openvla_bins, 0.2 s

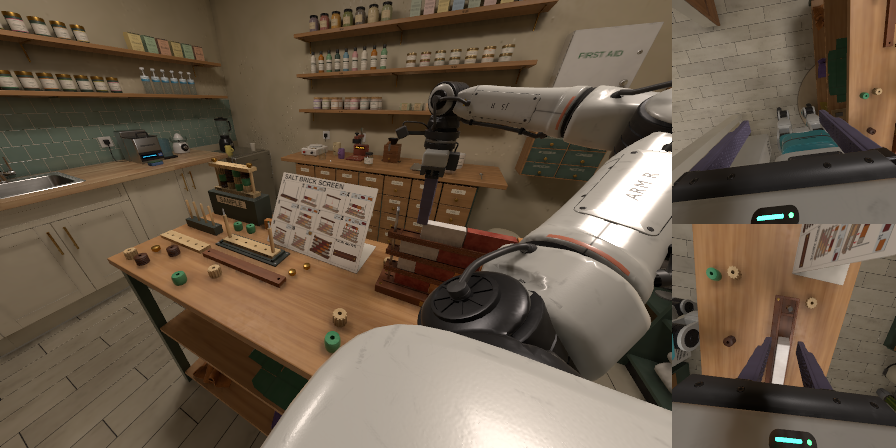R 227 -23 575, 0 88 48, 45 -43 79, 47. L -299 45 -13, 0 88 48, 46 -43 78, 128. Base. Head -63 29. Camera 526, 0 -88 -48

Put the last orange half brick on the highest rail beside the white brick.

128 128 128 128 128 128 93 128 128 128 128 128 128 255 159 128 128 128 128
